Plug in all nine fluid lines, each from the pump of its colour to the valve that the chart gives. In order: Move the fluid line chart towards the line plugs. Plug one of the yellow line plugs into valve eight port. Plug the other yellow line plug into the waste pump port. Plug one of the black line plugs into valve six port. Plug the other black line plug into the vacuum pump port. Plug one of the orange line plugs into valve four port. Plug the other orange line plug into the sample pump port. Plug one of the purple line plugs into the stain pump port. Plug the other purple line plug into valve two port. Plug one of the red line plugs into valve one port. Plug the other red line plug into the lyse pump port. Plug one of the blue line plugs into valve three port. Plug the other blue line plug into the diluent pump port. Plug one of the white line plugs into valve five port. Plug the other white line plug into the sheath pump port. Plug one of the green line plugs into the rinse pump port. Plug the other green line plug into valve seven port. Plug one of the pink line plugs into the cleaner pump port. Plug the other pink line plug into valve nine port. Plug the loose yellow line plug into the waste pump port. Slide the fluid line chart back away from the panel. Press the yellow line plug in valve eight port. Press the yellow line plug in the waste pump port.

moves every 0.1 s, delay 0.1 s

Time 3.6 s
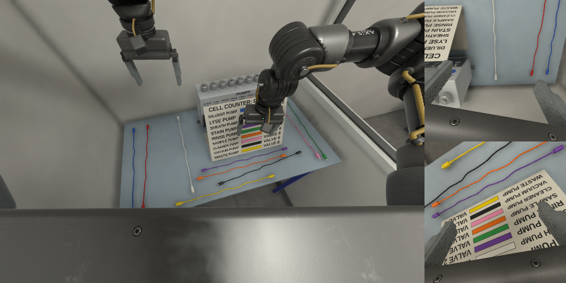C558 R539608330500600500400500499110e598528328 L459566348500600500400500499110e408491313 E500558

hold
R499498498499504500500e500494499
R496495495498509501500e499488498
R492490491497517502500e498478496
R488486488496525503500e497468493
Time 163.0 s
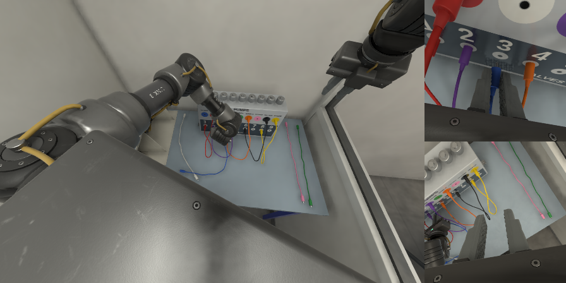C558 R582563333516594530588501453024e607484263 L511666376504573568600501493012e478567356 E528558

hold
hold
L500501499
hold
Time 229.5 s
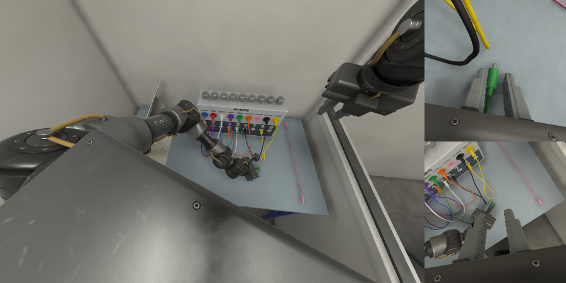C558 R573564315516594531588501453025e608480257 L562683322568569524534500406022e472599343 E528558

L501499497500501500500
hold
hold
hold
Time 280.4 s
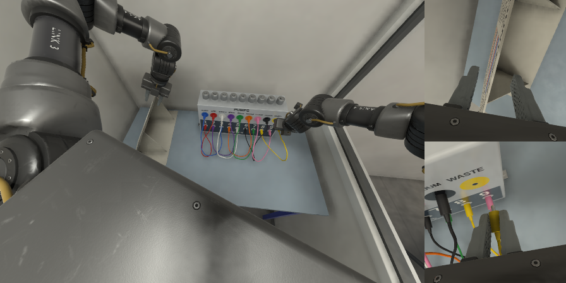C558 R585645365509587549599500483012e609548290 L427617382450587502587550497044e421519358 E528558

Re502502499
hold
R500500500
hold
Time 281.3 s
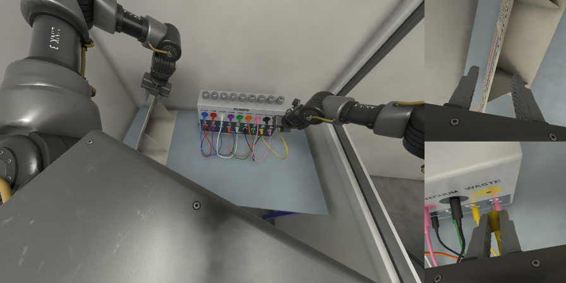C558 R584644368506586550599500489012e608548290 L427616382450587502587550497044e421519358 E528558

R499500505
R499500506
R500500506
R501500506
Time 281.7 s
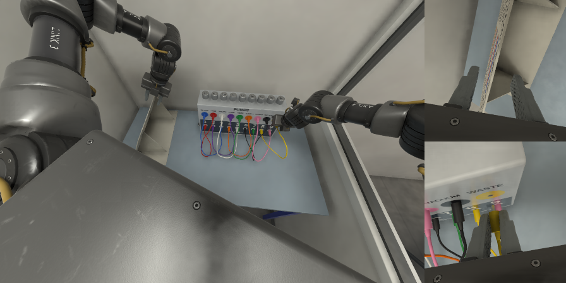C558 R583644370506586550599500489012e606548291 L427616382450587502587550497044e421519358 E528558

R500500506
R500500506
R500500506
R501500506
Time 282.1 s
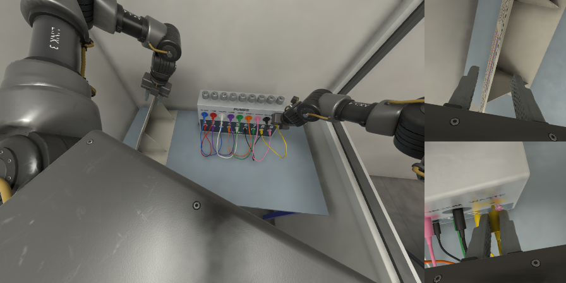C558 R584644372506586550599500489012e605549292 L427616382450587502587550497044e421519358 E528558

R501500505
R501500507
R501502509
R501501510
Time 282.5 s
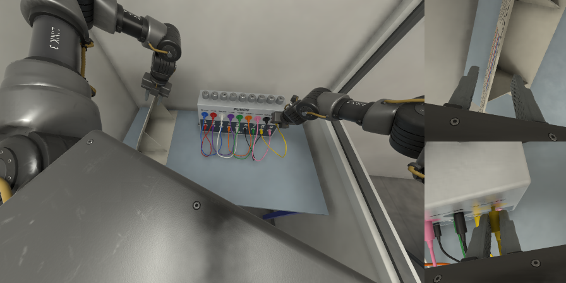C558 R584644374506587550599500489012e603550294 L427616382450587502587550497044e421519359 E528558

R501501512
R502501514
R502501516
R500502503501500500500
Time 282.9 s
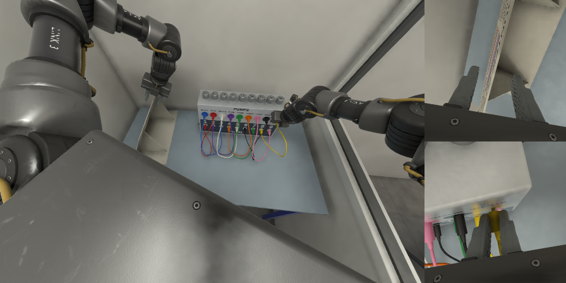C558 R584644375506587548599500489012e602550295 L427616382450587502587550498044e421519360 E528558

hold
hold
hold
hold
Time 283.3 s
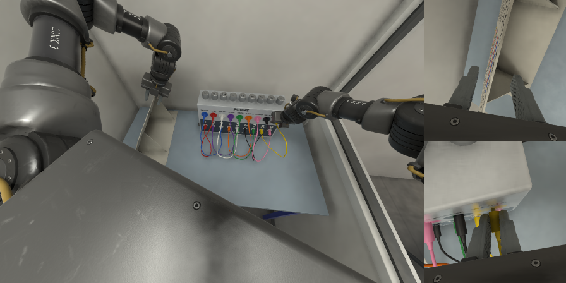C558 R584644373506587548599500489012e603549293 L427616382450587502587550497044e421519358 E528558

R500502503
R500502505502500501500 L501501503
R500503507 L501501502
R501504509
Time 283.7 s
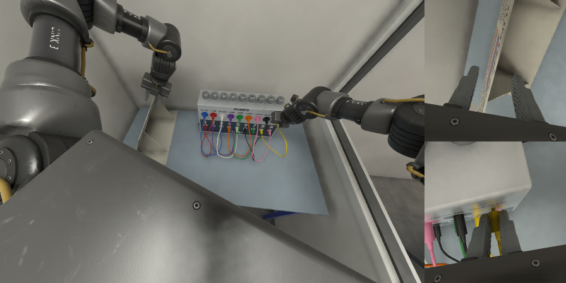C558 R584644374506587549599500489012e603550293 L427616382450587502587550497044e421519359 E528558

R501506509
R500506510 L500502503
hold
R500506510
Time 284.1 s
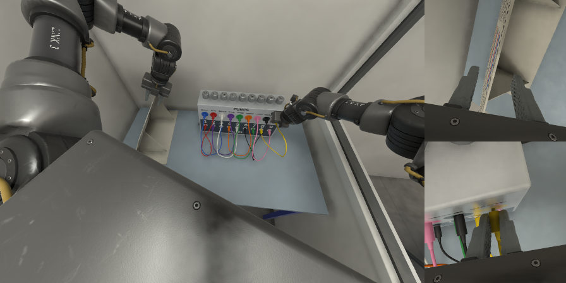C558 R584644376505586550599501489012e603551295 L428616382450587502587550498044e421519360 E528558

hold
hold
R500506510
R500507511
R500508511
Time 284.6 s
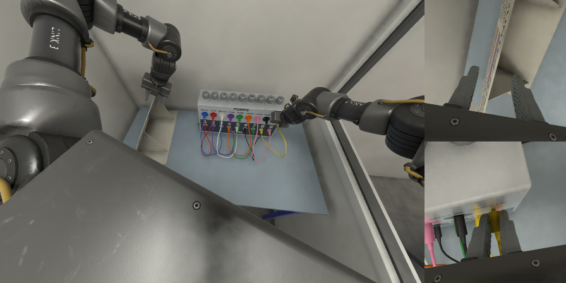C558 R584644376505587550599500488012e603551295 L427616382450587502587550498044e421519360 E528558

hold
R500508510
R500508508
R500508509
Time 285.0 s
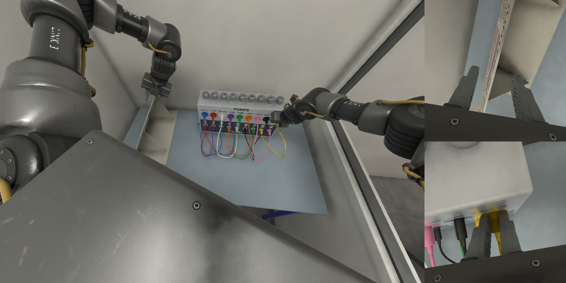C558 R584644376506586550599500489012e603551294 L427616382450587502587550498044e421519359 E528558

hold
hold
hold
R500506506
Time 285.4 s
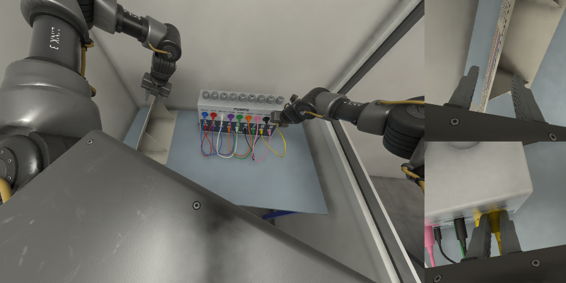C558 R584644377505586550599500489012e602551295 L427616382450587502587550498044e421519360 E528558

R500504503500500500500
R500504502
R500504500
R500504499 L501500501
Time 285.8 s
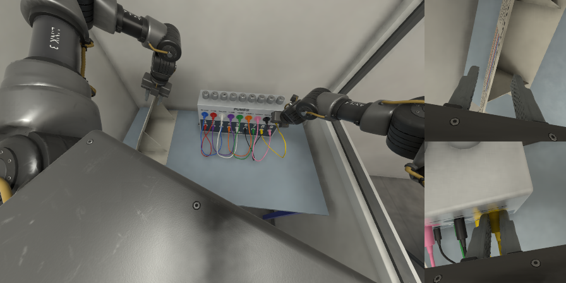C558 R584644375506586551599500489012e603550293 L427616382450587502587550497044e421519358 E528558

hold
R500504498
L501501501
hold
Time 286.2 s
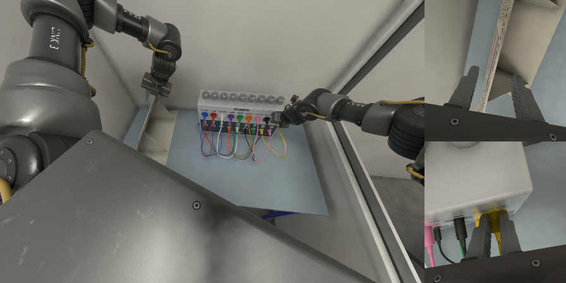C558 R584644375506586551599500489012e604551293 L428616382450587502587550497044e421519358 E528558

hold
hold
R500500500500500500500
hold
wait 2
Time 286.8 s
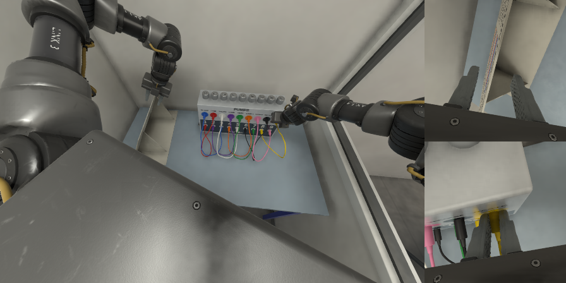C558 R584644375506585552599500489012e604550292 L428616382450587502587550497044e421519358 E528558

R501500500500500500512
hold
hold
hold
hold
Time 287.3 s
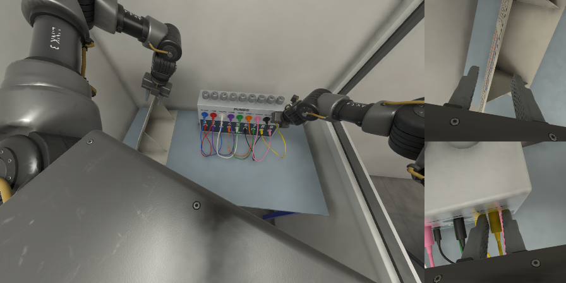C558 R585644375506586551599500489024e604550292 L428616382450587502587550497044e421519358 E528558

hold
R499498497499500500500 L498503500500500500496
R498494492 L493510501
R500488487497502501500 L488518501499500500493
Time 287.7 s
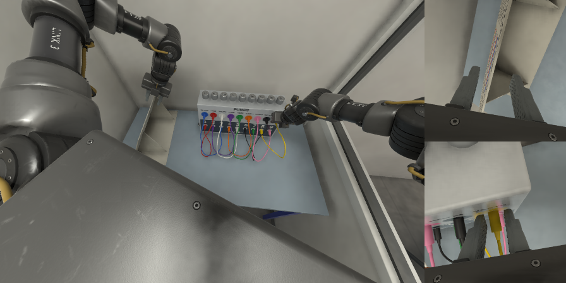C558 R584644374505586551599500489024e604550292 L427617382450587502587550497040e421519358 E528558

R503481486493506501500 L485523501
R506475487488512503500 L486524501500500500496
R510473486483519504500 L486523502
R513474484480524506540 L488520502
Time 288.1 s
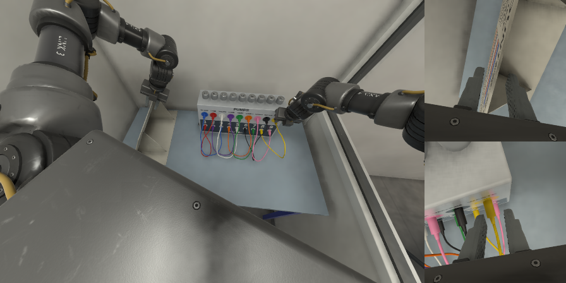C558 R586636369508591541598501478024e605544292 L422626383450587501587550497030e419524359 E528558

R515475482480528507540 L491516501
R516476482483530508540 L495510500500500500470
R518477481485532509540 L498505500
R519479482487533510540
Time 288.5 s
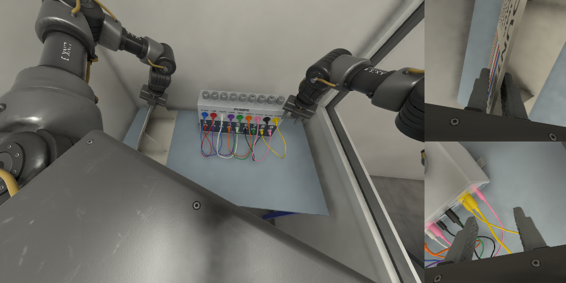C558 R592626362508599514582501443056e598539295 L419631383450587501587550497009e418529359 E528558

R519481484490533510537
R518484486491533511500e494494502
R518486487492532512500e501492500
R517486489493531514500e504494498
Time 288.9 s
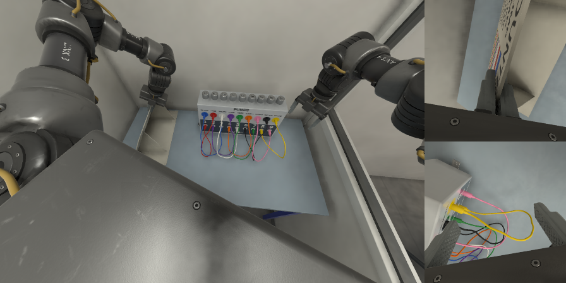C558 R599619356496600499549501413100e595537296 L419631383450587501587550497003e417529360 E528558

R515488490495530516500e515498493
R515488491496530518500e521501490
R515489492497527519500e526502487
R512491494498522518500e524504487
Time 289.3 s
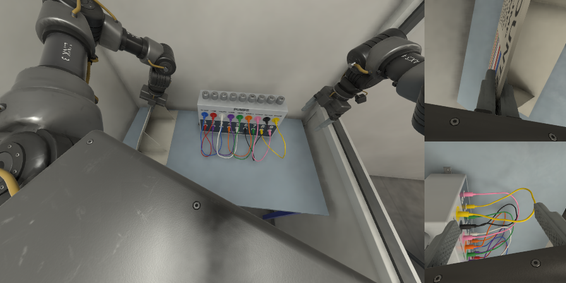C558 R605614352473596499510501400100e600536294 L419632383450587501587550497003e417529360 E528558

R508493496499515513500
R504496498500509508500
R501497500500504504500
hold
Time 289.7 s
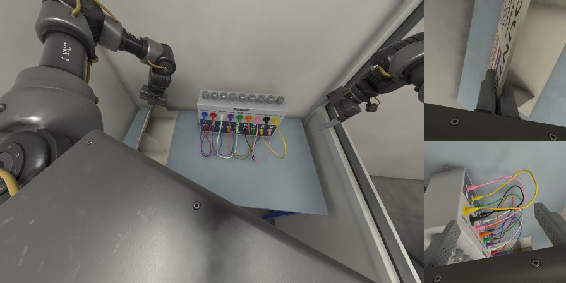C558 R608612351458591504490500401100e607537290 L419631383450587501587550497003e417529360 E528558

R499500500
hold
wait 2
R500500500 L499500500
R499500501
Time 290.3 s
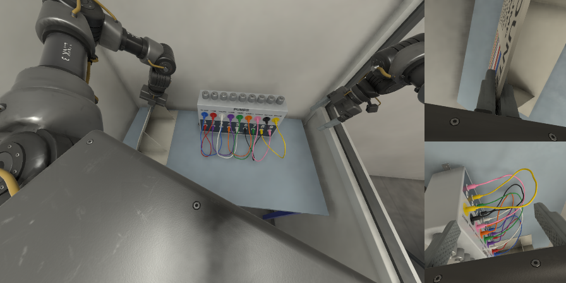C558 R608612351458590504490500401100e608537290 L419631383450587501587550497003e417529360 E528558

hold
L499500501
hold
hold
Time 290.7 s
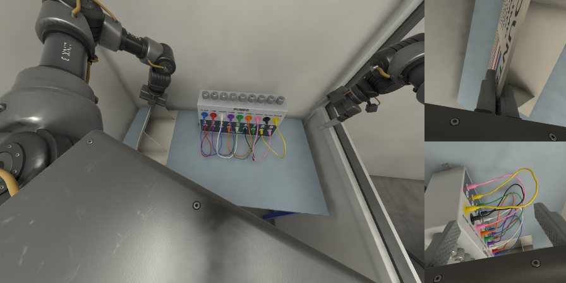C558 R608612352458591504490500401100e607537290 L418631383450587501587550497003e417529360 E528558

L500497497
L499494493500498500500
L498492486500496500500
L498492479500493501500
